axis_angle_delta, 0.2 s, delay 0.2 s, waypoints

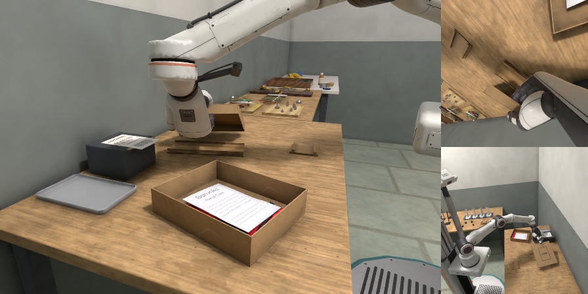R 679 284 130, 49 -87 0, 0 0 -100, 3, tips 20 52 176, 33 77 178, 9 77 178, -14 57 88, -30 57 79. Base. Camera 202 903 283, 54 -78 -33, -82 -57 1

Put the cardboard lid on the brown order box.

position: -0.3 0.4 1.0; gripper: 0.0; thumb: 0.3 1.4 -0.4; index: -0.2 -0.7 -0.2; middle: -0.1 -0.7 -0.3; ring: 0.0 0.1 -0.6; little: 0.0 0.1 -0.4
base: 0.0 0.0 0.0
